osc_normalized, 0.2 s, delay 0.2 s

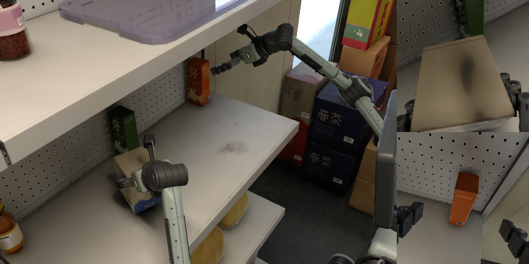R 730 -219 180, 83 5 -56, 6 -100 0, 116. L 667 262 87, 73 -30 -61, -38 -92 1, 85. Camera 101 743 766, 49 -64 -60, -80 -59 -2

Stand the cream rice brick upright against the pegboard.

[0.000, 0.000, 0.000, 0.000, 0.000, 0.000, -0.99, 0.224, 0.050, -0.004, -0.001, 0.001, 0.217, -0.29]
